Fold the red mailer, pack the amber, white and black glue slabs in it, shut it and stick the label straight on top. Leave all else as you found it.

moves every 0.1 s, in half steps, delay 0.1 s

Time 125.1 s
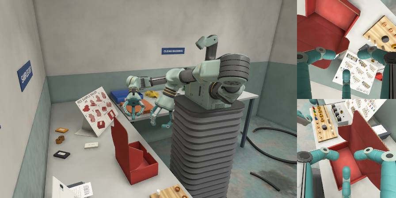C519 R482602472506560420410538522035t500475632i522513633m478512632e485586586 L512599443464591480593535496049t500533634i528484634m472484634e575525402

R502442501e501446498 L501442503e495446502
R502448501e501450498 L502448501e493450501
R501458503e503456499 L502458501e489456499
R503472504e503474499 L504474502
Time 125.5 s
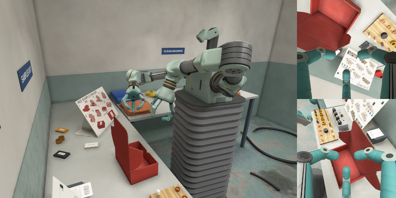C519 R482593472506560420410538522035t500475632i522513633m478512632e485576586 L512590443464591480593536496049t500533634i528484634m472484634e575515402

Re502488501
hold
R502496501
R502496501 L501494503
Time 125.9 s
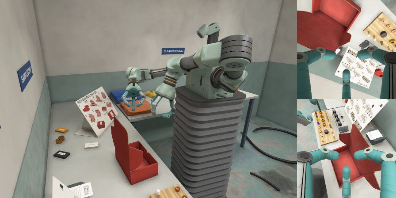C519 R482590472506560420410538522035t500475632i522513633m478512632e486573586 L512587443464591480593535496049t500533634i528484634m472484634e574511402

hold
hold
hold
B501500496
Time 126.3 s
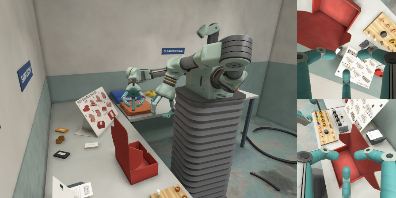C519 R482590472506560421410538522035t500475632i522513633m478512632e486573586 L512587443464591480593535496049t500533634i528484634m472484634e574511402

B503499489
B506498481
B508498474
B510498466
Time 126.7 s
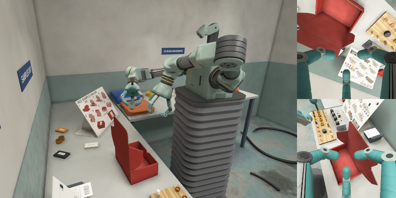C519 R479590476502560420411537526035t500475632i522513633m478512632e486573590 L508587446463591482593536492049t500533634i528484634m472484634e569511403

B512497459
B514496452
B516495446
B518495439
